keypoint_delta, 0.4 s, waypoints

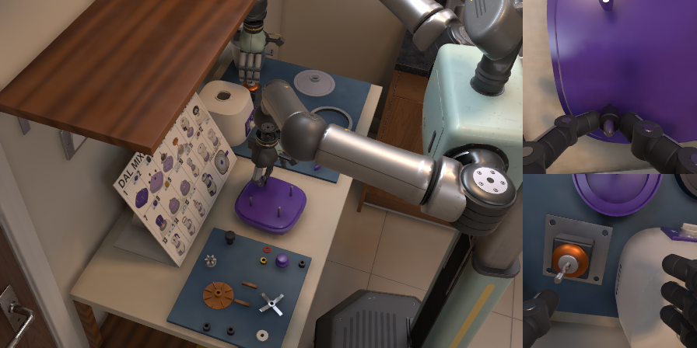R 23 1120 1465, 1 100 1, -13 1 -99, 81, tips 0 -50 145, 23 49 146, 0 49 146, -23 49 146. L 64 1223 1100, 0 100 1, -51 1 -86, 12, tips 0 16 145, 23 -78 145, 0 -14 146, -23 -78 145. Base. Camera 1291, 3 74 67, 100 -5 0

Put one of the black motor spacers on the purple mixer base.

R500500500500500505499500496t500500500i500500499m500500499r500500499 L501511500505499511493499490t500492497i500500500m500512495r500500500 B500500500
